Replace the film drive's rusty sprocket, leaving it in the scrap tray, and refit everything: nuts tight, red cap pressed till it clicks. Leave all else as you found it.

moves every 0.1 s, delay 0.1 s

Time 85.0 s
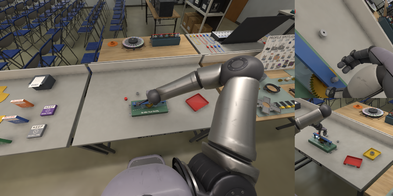C555 R501638343501600500487500599037t513515604i520564605m505564605r491534555e561546305 E492555

hold
hold
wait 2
R499500500t500504500i500496500m500496500
Rt500505500m500495500
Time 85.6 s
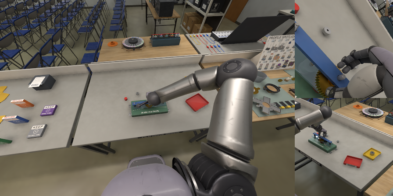C555 R501641343500600500487500599037t513515604i520564605m505564605r491534555e560548306 E492555

Ri500496500m500495500
R500499500t500504500i500496500m500495500
Rt500504500i500496500m500495500
Ri500496500m500495500
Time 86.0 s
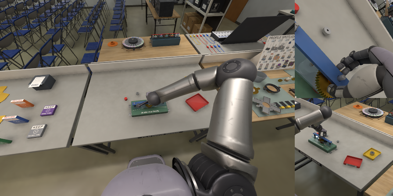C555 R501641343500600500487500599027t513520604i520559605m505559605r491534555e560548306 E492555

Rt500504500i500496500m500495500
Rt500499500i500496500m500501500
Rt500501500i499500500m500499500
Rt500506499i499499500m500497499
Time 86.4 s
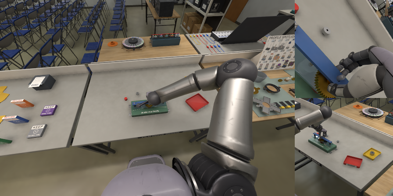C555 R501641344500600500487500599022t513520605i520555605m505555606r491534555e560548306 E492555

Rt501512497i499497499m500494498r500500497
Rt501514496i500494498m500493497
R499498499
R499492499t501513497i499494498m499492497r500500498
R499486499r500500498
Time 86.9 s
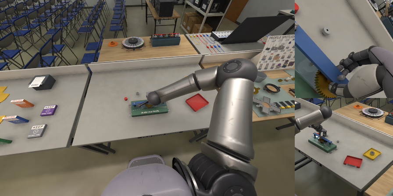C555 R501641343500600500487500599020t513523604i520555605m506555605r491534553e560548306 E492555

R499486499r500500498
Rr500500498
hold
R499498499i500494499m500493498r500501498
